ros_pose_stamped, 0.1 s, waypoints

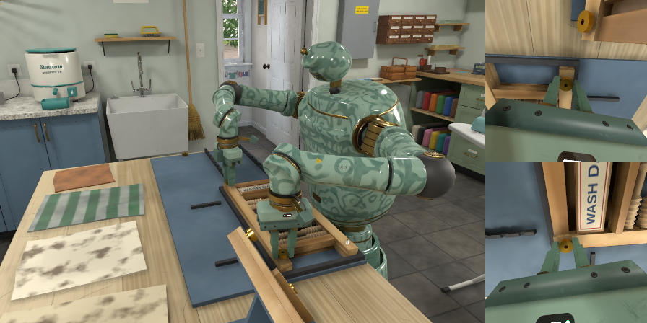R 498 11 939, 0 0 -100, -14 99 0, 25. L 498 426 941, 0 0 -100, 98 -18 0, 25. Base. Camera 793 1029 1420, -30 -88 -37, -95 32 -1
right_pose: {position: {x: 0.4984, y: 0.0114, z: 0.9386}, orientation: {x: 0.071, y: -0.997, z: 0.001, w: 0.002}}
right_gripper: {position: 0.0246}
left_pose: {position: {x: 0.4984, y: 0.4257, z: 0.9406}, orientation: {x: 0.769, y: 0.639, z: 0.000, w: 0.001}}
left_gripper: {position: 0.0247}
base: {forward: 0.0000, left: 0.0000, turn_left: 0.000}

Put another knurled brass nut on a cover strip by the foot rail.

right_pose: {position: {x: 0.4989, y: 0.0115, z: 0.9376}, orientation: {x: -0.354, y: -0.935, z: -0.004, w: 0.001}}
right_gripper: {position: 0.0000}
left_pose: {position: {x: 0.4980, y: 0.4261, z: 0.9379}, orientation: {x: 0.966, y: 0.258, z: 0.001, w: 0.005}}
left_gripper: {position: 0.0000}
base: {forward: 0.0003, left: -0.0001, turn_left: 0.000}
